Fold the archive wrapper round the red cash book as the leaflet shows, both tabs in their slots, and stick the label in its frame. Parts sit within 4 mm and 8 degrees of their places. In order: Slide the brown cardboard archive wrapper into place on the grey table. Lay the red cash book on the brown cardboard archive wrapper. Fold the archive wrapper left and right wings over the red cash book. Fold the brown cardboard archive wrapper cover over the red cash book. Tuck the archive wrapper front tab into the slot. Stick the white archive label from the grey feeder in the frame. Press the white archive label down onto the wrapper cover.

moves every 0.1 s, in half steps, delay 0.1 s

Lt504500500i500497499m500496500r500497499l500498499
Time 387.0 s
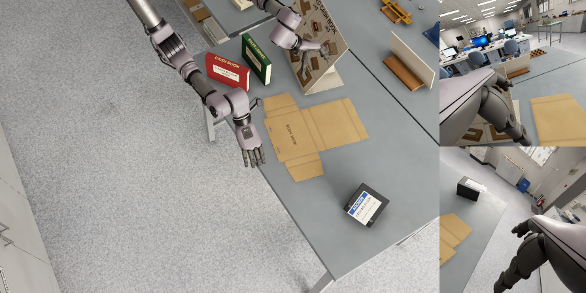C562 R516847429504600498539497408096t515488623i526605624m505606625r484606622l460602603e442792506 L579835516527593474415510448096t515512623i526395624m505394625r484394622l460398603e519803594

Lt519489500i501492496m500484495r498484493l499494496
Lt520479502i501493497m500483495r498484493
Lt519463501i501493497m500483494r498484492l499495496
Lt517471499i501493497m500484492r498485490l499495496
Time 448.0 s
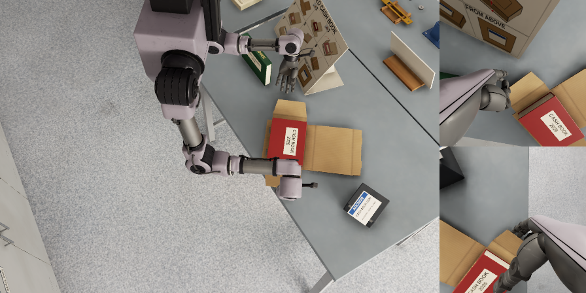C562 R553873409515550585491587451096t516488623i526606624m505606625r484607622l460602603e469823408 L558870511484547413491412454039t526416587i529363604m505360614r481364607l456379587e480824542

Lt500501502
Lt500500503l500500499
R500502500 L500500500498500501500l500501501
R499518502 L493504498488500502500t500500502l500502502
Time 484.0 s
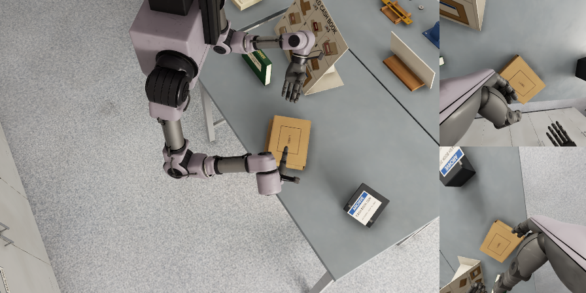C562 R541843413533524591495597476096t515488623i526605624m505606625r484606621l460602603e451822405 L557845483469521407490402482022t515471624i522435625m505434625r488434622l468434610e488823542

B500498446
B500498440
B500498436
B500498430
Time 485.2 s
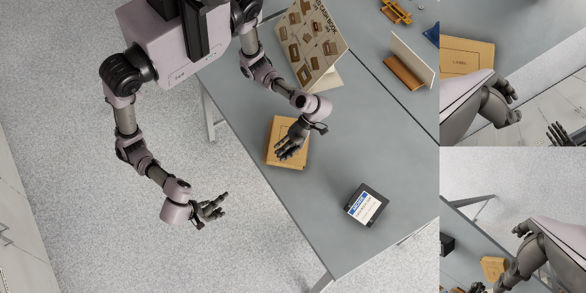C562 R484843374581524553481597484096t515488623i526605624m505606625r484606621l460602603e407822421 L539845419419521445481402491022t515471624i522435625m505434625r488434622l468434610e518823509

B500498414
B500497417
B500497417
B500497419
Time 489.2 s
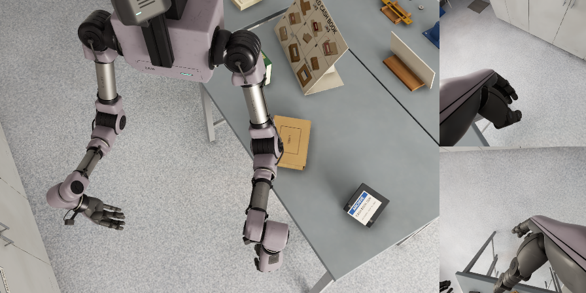C562 R398849362597524490476597499096t515488623i526605624m505606625r484606621l460602603e387818447 L518859334480587546488452587022t515471624i522435625m505434625r488434622l468434610e525813415

R515498474500492500500 L584520501503536470500
R516498476500492500500 L583520506506536471500
R516496476500492500500 L586522513510538472500
R516496478501490502500 L587522519514538471500
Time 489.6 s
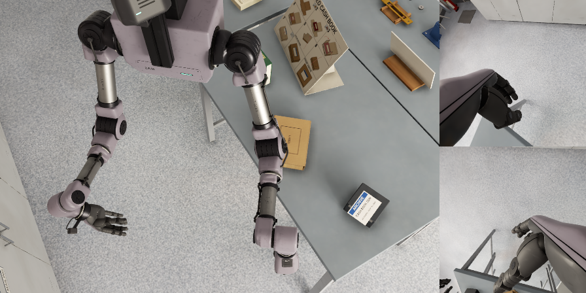C562 R401848357597524496476597498096t515488623i526605624m505606625r484606621l460602603e389815439 L538863335512586550501450586022t515471624i522435625m505434625r488434622l468434610e528811412

R516494478500490500500 L589520523516538472500
R516494478500490500500 L588518529519538473500
R519494480500490500500 L588518536521538473500
R519492480500490500500 L590520540525540473500
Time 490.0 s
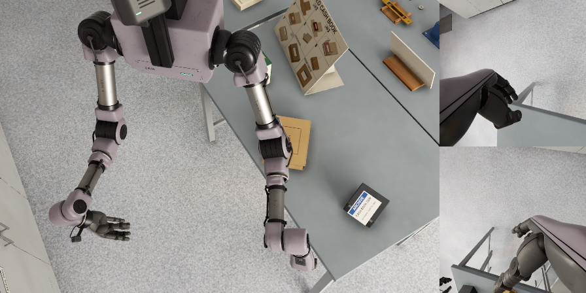C562 R405847353597524504476597496096t515488623i526605624m505606625r484606621l460602603e391811432 L559867341544573552513437577022t515471624i522435625m505434625r488434622l468434610e531810412

R519492480500490500500 L588516540530540476500
R519490480498490501500 L589512544532540475500
R521488481500488500500 L587510546535540477500
R523490485501488502500 L586508549538538480500
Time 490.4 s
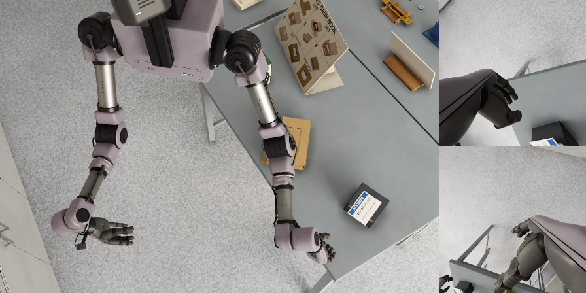C562 R409845349597524511477597494096t515488623i526605624m505606625r484606621l460602603e393807425 L579869350571551549520419555022t515471624i522435625m505434625r488434622l468434610e535809413

R522488483501488502500 L584504548540538481500
R521488485500490500500 L577502546539536484500
R512492492500494500500 L547502530526522490500
hold
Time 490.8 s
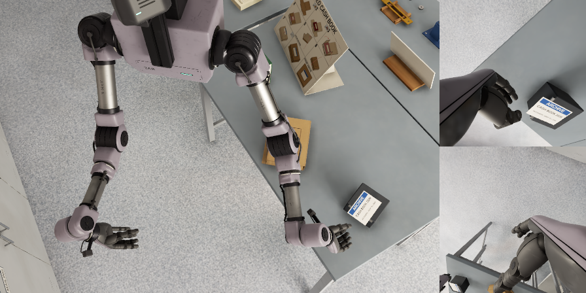C562 R413843346595524519477597492096t515488623i526605624m505606625r484606621l460602603e396802419 L597869359588528539520405524022t515471624i522435625m505434625r488434622l468434610e538809415

hold
hold
R500500500 L512518519
L525536534500502500500
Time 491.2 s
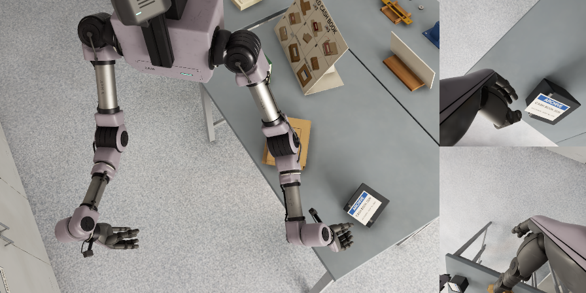C562 R413843346595524519477597492096t515488623i526605624m505606625r484606621l460602603e396801418 L598869360588527539519404522022t515471624i522435625m505434625r488434622l468434610e538809415

L532540543
L531532539
L526520532
L521510527
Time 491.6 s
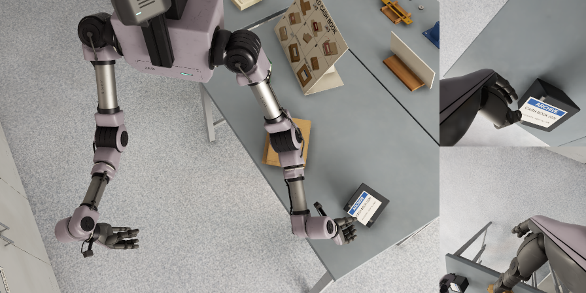C562 R413843346595524519477597492096t515488623i526605624m505606625r484606621l460602603e396801418 L604877368589526538519404522022t515471624i522435625m505434625r488434622l468434610e541810420

L520504523
L519502521
L512500513
L504500505
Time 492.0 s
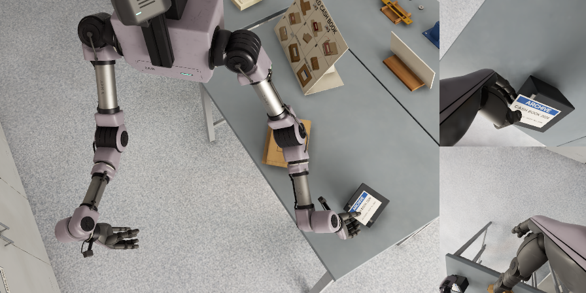C562 R414843346595524519477597492096t515488623i526605624m505606625r484606621l460602603e396801418 L608878373589527538519404522022t515471624i522435625m505434625r488434622l468434610e544810424

hold
hold
Li500501500m500501500r500501500l501503500
Lt500496500i500504500m500504500r500505500l501506500
Ll501506500
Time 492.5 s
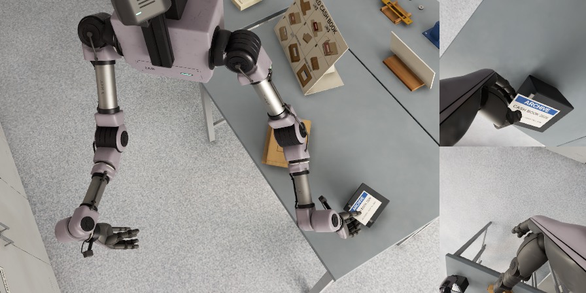C562 R413843346595524519477597492096t515488623i526605624m505606625r484606621l460602603e396801418 L609878373589527538519404522021t515471624i522435625m505435625r488435622l468436610e545810425

Li500504500m500504500r500505500l501506500
Lt500497500i500504500m500504500r500505500l501506500
Lt500497500i500504500m500504500r500505500l501507500
Li500505500m500504500r500505500
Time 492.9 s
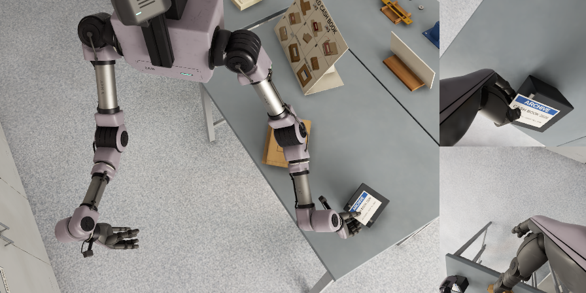C562 R413843346595524519477597492096t515488623i526605624m505606625r484606621l460602603e396801418 L609878373589527538519404522011t515467624i522440625m505440625r488441622l470443610e545810425

Lt500497500i500505500m500505500r500505500
Lt500497500i500505500m500505500r500505500
Lt500497500i500505500m500505500r500504500
Lt500496500i500504500m500504500
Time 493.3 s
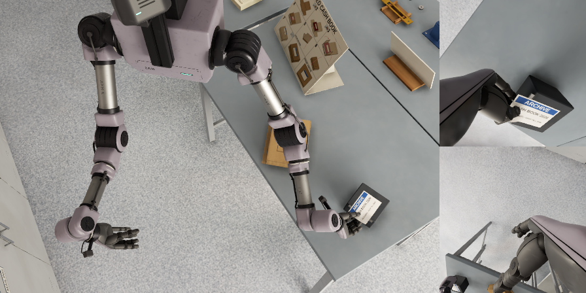C562 R413843346595524519477597492096t515488623i526605624m505606625r484606621l460602603e396801418 L609878373589527538519404522002t515463624i521446625m505446625r489447622l471447610e545810425

Lt500498500
Lt500497499i500502499m500500499r500504500l501504500
Lt501493497i500503498m500501498
Lm500501499
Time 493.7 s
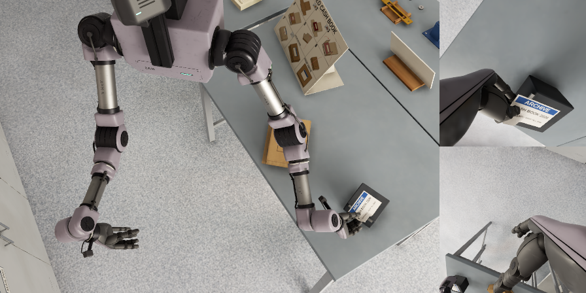C562 R413843346595524519477597492096t515488623i526605624m505606625r484606621l460602603e396801418 L609878373589527538519404522000t515462624i521450625m505448625r489450622l471449610e545810425

L500500500t501492498i500503499m500503500
Li500504499r500502499
Lm500503499
hold
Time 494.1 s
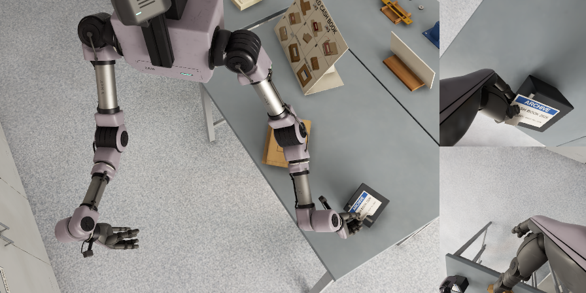C562 R413843346595524519477597492096t515488623i526605624m505606625r484606621l460602603e396801418 L609878373589527538519404522000t515461624i521450625m505448626r489451622l472451610e545809425

L500498500t501492497
L498490499
L497480497t501491497i500505498m500503498
L494474494t501491497
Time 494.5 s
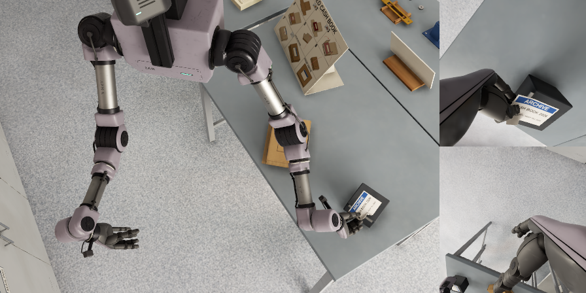C562 R414843346595524519477597492096t515488623i526605624m505606625r484606621l460602603e396801418 L609876373589526538519404522000t515461624i521449625m505448625r489452622l472451610e546809426

L491470490t501490497i499507498
L490462486m500503499
L490452486
L489446485
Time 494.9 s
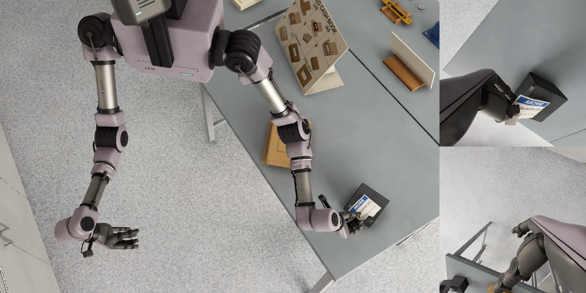C562 R413843346595524519477597492096t515488623i526605624m505606625r484606621l460602603e396801418 L607869371589527538519404522000t515461624i521450625m505449625r489452622l472451610e548809428

L487450485
L491470492
L498490499
hold
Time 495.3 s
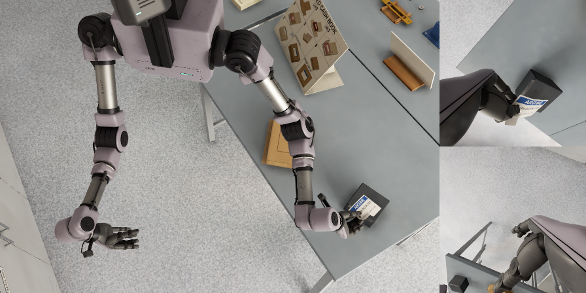C562 R413843346595524519477597492096t515488623i526605624m505606625r484606621l460602603e396801418 L604860369589527538519404522000t515461624i521450625m505449625r489452622l472451610e551807429

hold
L498478471483484499500
R500502500 L496456445468470499500
R501502498 L493444431462464499500
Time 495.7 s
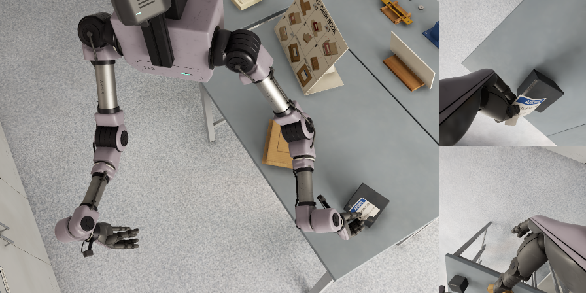C562 R413843346595524519477597492096t515488623i526605624m505606625r484606621l460602603e396801418 L604857365586530542517407532000t515461624i521450625m505449625r489452622l472451610e551807427

R500502500499500498500 L491448438465464500500
R499504502 L491448442463464501500
L491448444465464502500
R501502502 L488448447466466504500
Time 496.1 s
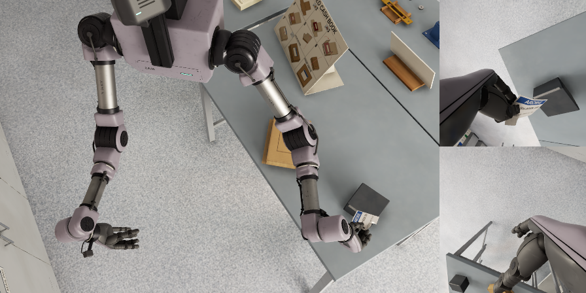C562 R413843346595523519478597492096t515488623i526605624m505606625r484606621l460602603e396801418 L602846352572543554505419559000t515461624i521450625m505449625r489452622l472451610e551802417

R501502502 L486450448466466506500
R501504502501500498500 L483454453468464506500
L482456453469464507500
L476460457471466509500
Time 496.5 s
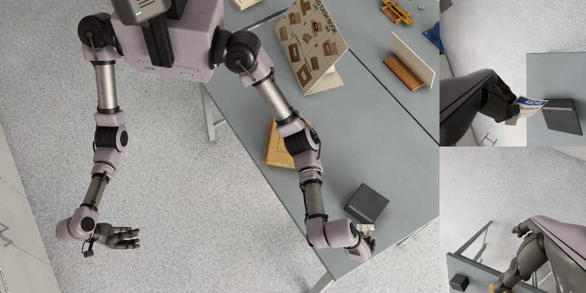C562 R414844346596522519479597493096t515488623i526605624m505606625r484606621l460602603e395801419 L598836341554560558490436576000t515461624i521450625m505449625r489452622l472451610e551797409

R501502502 L475462460471466509500
R502504501 L471468461474468510500
L467470462474468512500
R500502500499500498500 L462476464477468513500
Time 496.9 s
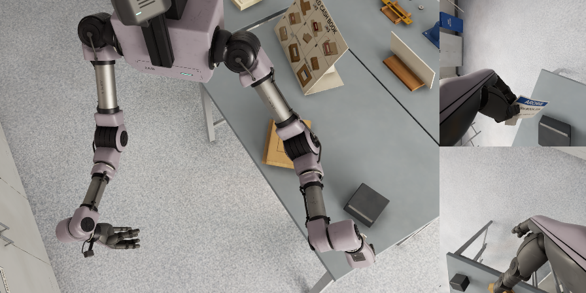C562 R414844346596522519479597493096t515488623i526605624m505606625r484606621l460602603e395802419 L591829333535576555473451583000t515461624i521450625m505449625r489452622l472451610e550793403

L458482467479468513500
R499504502 L453488470479468515500
L452492473482470516500i499507497m500502500
R502502501 L446498473484472517500
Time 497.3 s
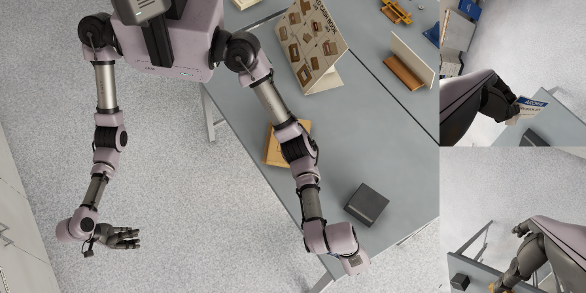C562 R414845346596521519480598492096t515488623i526605624m505606625r484606621l460602603e395802419 L581826325513587548458461582000t515461624i521450625m505449625r489452622l472451610e548791400

R500502500501500498500 L437502473484472517500
R500502500 L433508479489472518500
R501502502 L430514484491474519500
R502502501 L424520486491474519500
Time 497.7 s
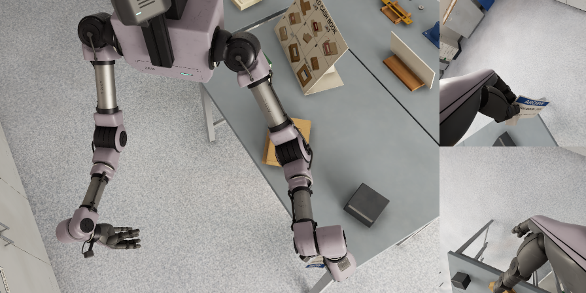C562 R414845347596520519481598493096t515488623i526605624m505606625r484606621l460602603e395801419 L566827320492591540446462575000t515461624i521450625m505449626r489452622l472451610e543793397

L420526491494474521500
R498504501 L411530496498474521500
R498504501499502498500 L408532501500476521500
R500502500 L403538505501476523500
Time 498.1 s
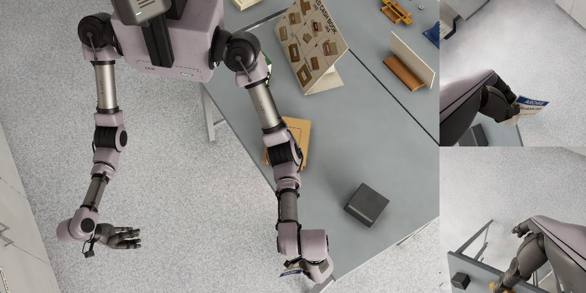C562 R414846347596520519481598493096t515488623i526605624m505606625r484606621l460602603e395802419 L547833318471590533438456566000t515461624i521450625m505449626r489452622l472451610e537797398

R501502502 L399542512503476522500
R502502501 L395544520507476523500
L392544525509478522500
R500502500 L389546532511478524500
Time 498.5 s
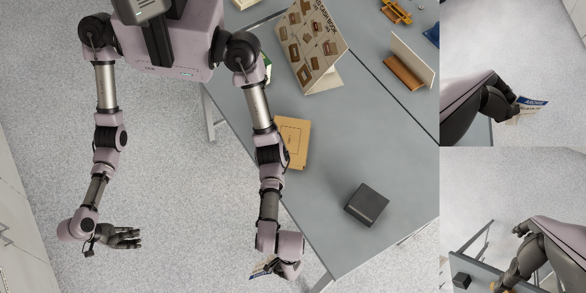C562 R414846347596519519482598493096t515488623i526605624m505606625r484606621l460602603e395802419 L524842321451583528436444552000t515461624i521450625m505449626r489452622l472451610e528803401

R501504502501500498500 L387546541513476523500
L385546548515476523500
R500502500 L385542554516476524500
R500502500 L386538558520476523500
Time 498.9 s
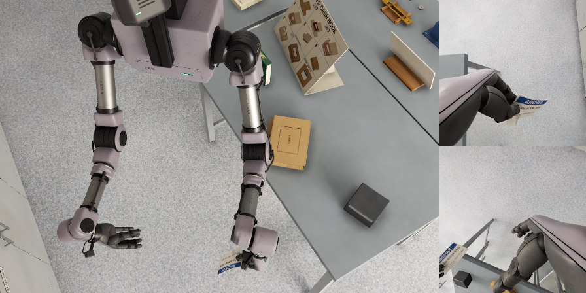C562 R414847347597518519483598493096t515488623i526605624m505606625r484606621l460602603e394802419 L498851330433570525439429535000t515461624i521450625m505449626r489452622l472451610e516811408

R501502502 L386536564522476523500
R501504502 L386532571524476522500
L391526573525478521500m500503498
R502502499499502498500 L392520577527476521500
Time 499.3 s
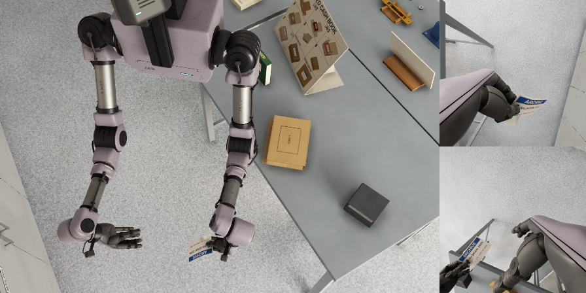C562 R414847347597518519483598493096t515488623i526605624m505606625r484606621l460602603e394802419 L473858344419554522447416511000t515461624i521450625m505449626r489452622l472451610e504817418

R500502500 L399514575527478519500
L439508546517486514500
L481502514
hold
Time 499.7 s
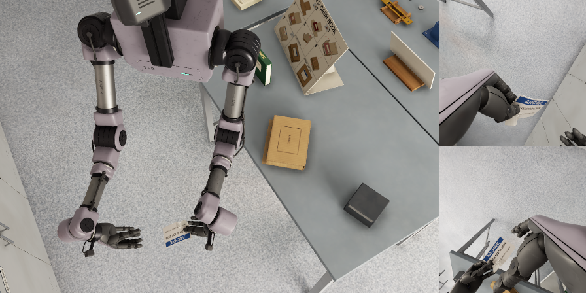C562 R414848348597517518484598493096t515488623i526605624m505606625r484606621l460602603e394802420 L456860357410541517457410491000t515461624i521450625m505449625r489452622l472451610e493820429

hold
hold
hold
B499500502
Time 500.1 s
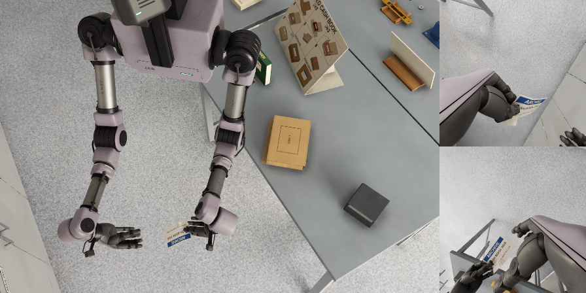C562 R415848347597517518484598493096t515488623i526605624m505606625r484606621l460602603e394803420 L456860356410541517457410492000t515461624i521450625m505449625r489452622l472451610e494820429

B498501508
B496501516
B494501525
B492502534
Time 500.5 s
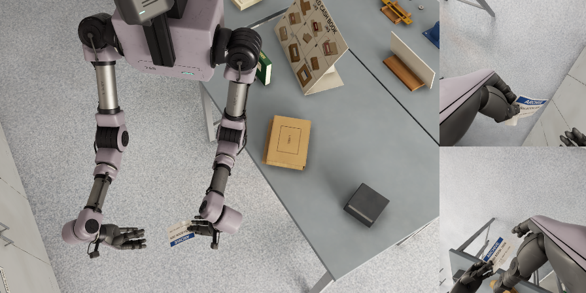C562 R419848347596517521484598493096t515488623i526605624m505606625r484606621l460602603e396802419 L461860358410541514458410490000t515461624i521450625m505449625r489452622l472451610e495820431

L501502502502500499500 B490502541
B488503549
B486503555
L500500500 B485503561
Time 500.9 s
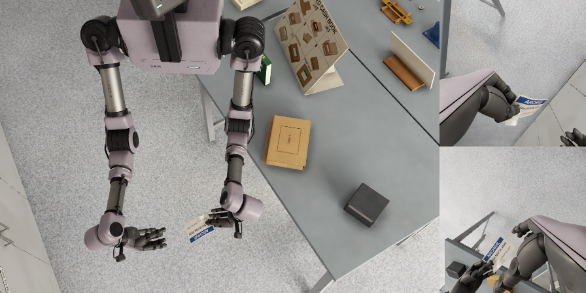C562 R438848348592517534485598491096t515488623i526605624m505606625r484606621l460602603e405802416 L478860364409541502459410484000t515461624i521450625m505449625r489452622l472451610e502820440

B483503568
B482503572
B481503577
B480504580
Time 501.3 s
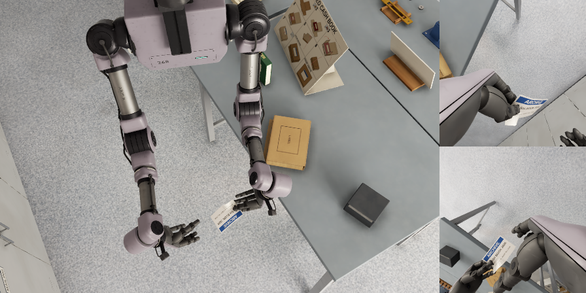C562 R468848355583517552487598488096t515488623i526605624m505606625r484606621l460602603e420802415 L503860379410541483463410476000t515461624i521450625m505449625r489452622l472451610e510820457

B480504580
B479504582
B480503581
B479503583
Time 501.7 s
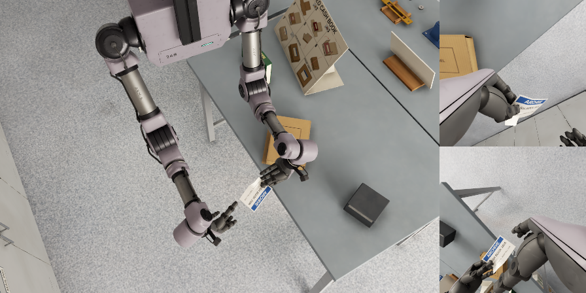C562 R499848370568517571491598485096t515488623i526605624m505606625r484606621l460602603e438802417 L528860402417541462470410468000t515461624i521450625m505449625r489452622l472451610e516820480

B480503579
B481504577
B482503573
B483503569
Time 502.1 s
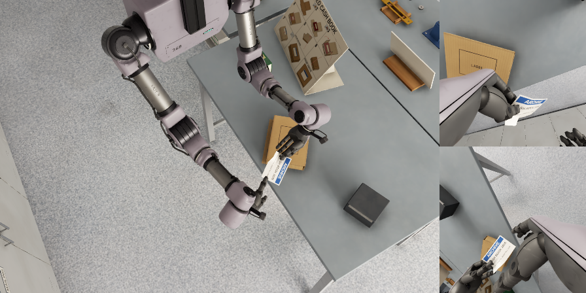C562 R526848393549517585494598483096t515488623i526605624m505606625r484606621l460602603e456802423 L546860430428541443479410462000t515461624i521450625m505449625r489452622l472451610e516820503

B484503564
B486503558
B487503553
B489502544
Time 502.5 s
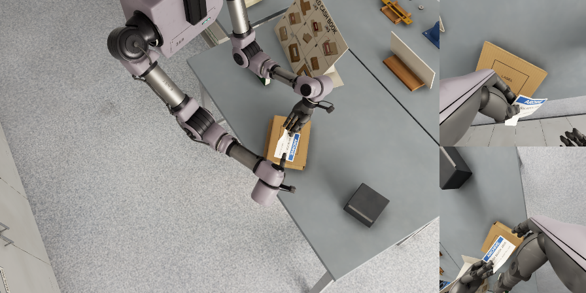C562 R542848414532517593498598482096t515488623i526605624m505606625r484606621l460602603e468802432 L555860455440541431486410458000t515461624i521450625m505449625r489452622l472451610e511820522

B491502536
B493502528
B495501520
B497500512
